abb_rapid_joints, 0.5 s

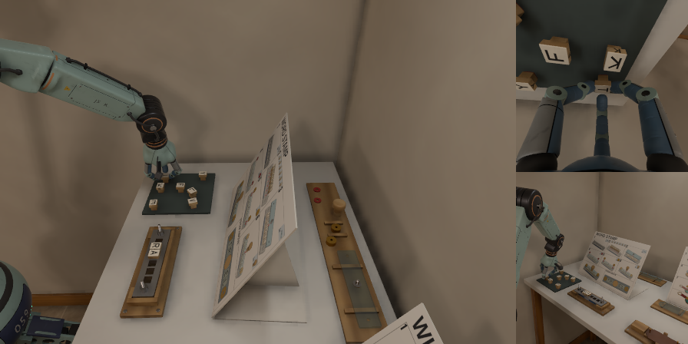R joints -27 16 103 19 44 -138, 406 292 39, -1 34 -94, -87 45 18, 19, tips 0 -19 147, 16 12 147, -10 6 144. Torso joints 147. Base. Camera 547 -558 618, 14 81 -58, 99 -17 1
MoveAbsJ [-26.6,15.7,102.8,18.9,44.5,-138.0], vmax, fine, tool0;
g_MoveTo 18.6;
Set_thumb [0.0,-19.3,146.5];
Set_index [16.4,12.3,146.5];
Set_middle [-10.5,6.2,143.8];
Set_torso [147.0];
Set_base [0.0,0.0,0.0];

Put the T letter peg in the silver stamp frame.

MoveAbsJ [-26.6,11.8,99.9,14.6,51.4,-124.8], vmax, fine, tool0;
g_MoveTo 4.1;
Set_thumb [0.0,-14.0,144.8];
Set_index [10.9,6.0,143.9];
Set_middle [-10.1,6.1,143.6];
